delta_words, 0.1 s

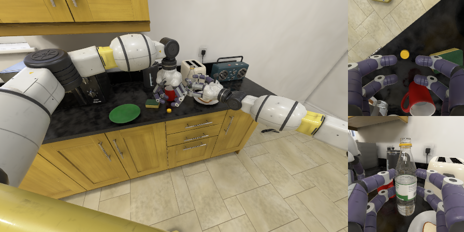R 123 391 816, -68 3 73, 73 -3 68, 51, tips 29 -38 234, 29 39 234, -29 38 234, -29 -38 234. L -29 482 694, -1 100 0, -93 0 38, 45, tips 29 36 211, 29 -35 211, -29 -35 211, -29 35 211. Camera 1448, 0 66 76, 100 0 0

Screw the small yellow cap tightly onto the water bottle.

R up 1 near 1 tipleft 2 close 15t500520494i500472491m500472491r500528491 L left 2 down 11 tipaway 0 open 1t500500500i500500500m500500500r500500500
